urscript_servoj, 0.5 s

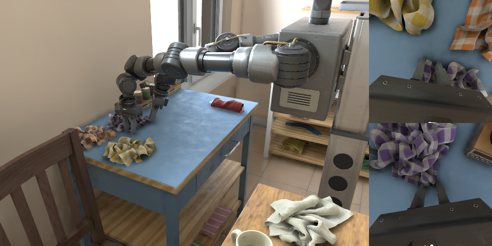R joints 85 -23 -127 23 -50 20 116, 692 81 775, 29 17 -94, 57 -82 3, 28. L joints 88 1 -138 27 -60 40 39, 700 232 773, 1 0 -100, 100 0 1, 27. Torso joints 654. Base. Camera -118 1179 1385, 45 -78 -43, -87 -50 -1
servoj([1.4785, -0.4041, -2.2197, 0.4072, -0.8766, 0.3556, 2.0324]) # right
rq_move(191) # right
servoj([1.5414, 0.0120, -2.4096, 0.4798, -1.0550, 0.6983, 0.6792]) # left
rq_move(193) # left
set_torso([0.654])
set_base([0.000, 0.000, 0.0000])

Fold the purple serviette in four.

servoj([1.4784, -0.3888, -2.1927, 0.4304, -0.8787, 0.3215, 2.0183]) # right
rq_move(215) # right
servoj([1.5336, 0.0042, -2.4333, 0.4636, -1.0485, 0.7217, 0.6813]) # left
rq_move(215) # left
set_base([0.000, 0.000, -0.0001])
